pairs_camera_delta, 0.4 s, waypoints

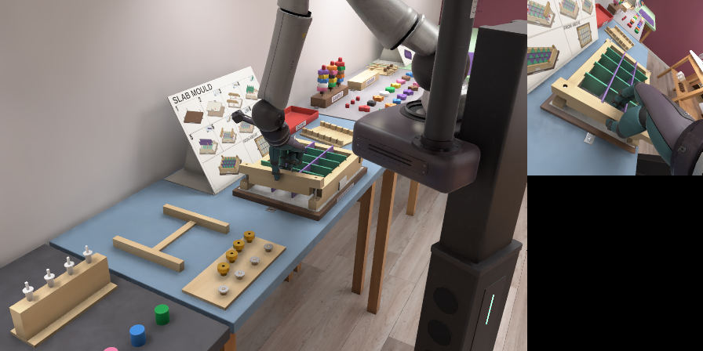R 46 -7 1348, -5 88 48, 52 -39 76, 19, tips 16 30 124, 24 64 126, 6 64 126, -10 43 56, -22 41 51. Base. Camera 1524, 1 -90 -44

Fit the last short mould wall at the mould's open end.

position x=+1 y=+7 z=+3 rotation rx=+0.9 ry=-0.3 rz=+0.7 grip=-15 thumb thumb_x=-1 thumb_y=+12 thumb_z=-4 index index_x=-1 index_y=-6 index_z=-1 middle middle_x=-1 middle_y=-7 middle_z=-3 ring ring_x=+1 ring_y=-1 ring_z=+1 little little_x=+0 little_y=+0 little_z=+0 | base forward=+0 left=+0 turn_left=+0.0
